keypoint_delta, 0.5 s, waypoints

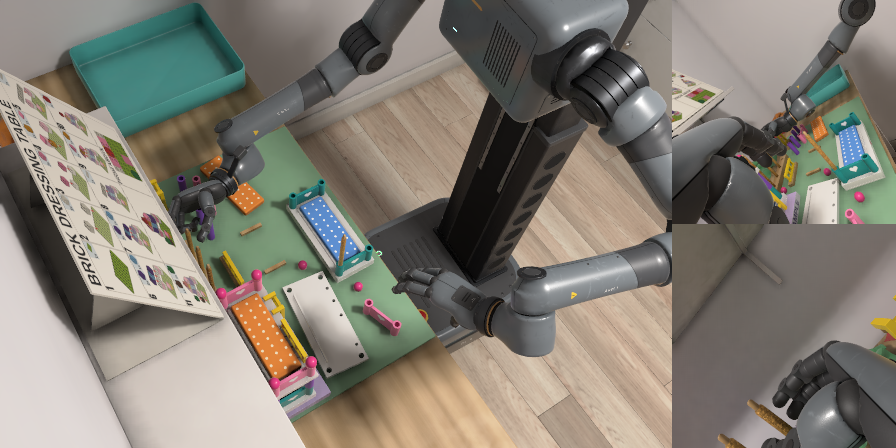R -217 1258 693, 4 1 -100, -100 -1 -4, 28, tips 16 24 123, 26 70 124, 6 69 125, -13 40 67. L 244 1159 522, -27 94 21, 74 34 -58, 96, tips 17 13 122, 29 -106 123, 6 -107 125, -18 -107 121. Base. Camera 1415, 5 86 50, 100 -6 0

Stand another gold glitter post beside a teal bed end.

R500500499489499500509500501t500505500i500496500m500494500r500500500 L500500500500501500499500499 B500500500
